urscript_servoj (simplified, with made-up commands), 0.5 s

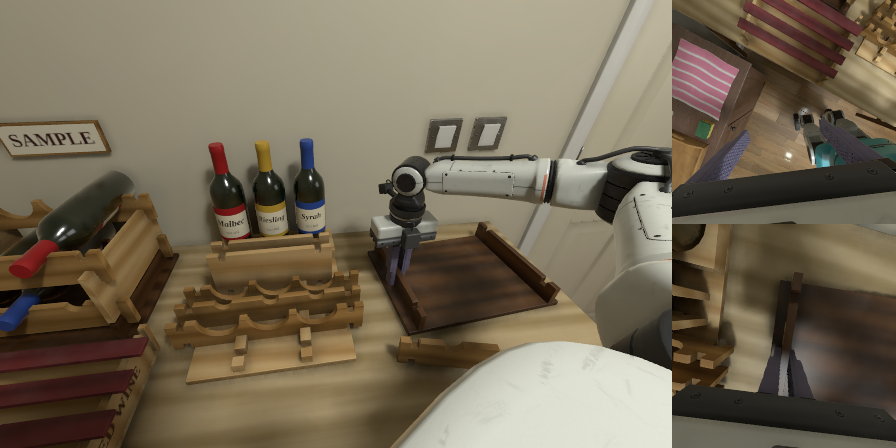R joints 98 84 -109 99 89 -78 45, 393 -488 30, 0 0 -100, -50 -87 -1, 12. L joints -10 126 44 109 135 -103 42, 320 300 359, 0 0 -100, 0 -100 0, 128. Torso joints 383. Base. Head -43 34. Camera 135 -61 510, 60 -56 -56, -68 -73 0
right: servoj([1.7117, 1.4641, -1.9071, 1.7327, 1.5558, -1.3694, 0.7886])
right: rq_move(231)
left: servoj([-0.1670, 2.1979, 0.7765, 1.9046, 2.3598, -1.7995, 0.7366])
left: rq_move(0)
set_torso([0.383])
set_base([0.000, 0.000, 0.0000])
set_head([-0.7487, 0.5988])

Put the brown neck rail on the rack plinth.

right: servoj([1.7160, 1.4631, -1.9036, 1.7343, 1.5539, -1.3821, 0.7909])
right: rq_move(199)
set_base([0.000, 0.000, -0.0004])
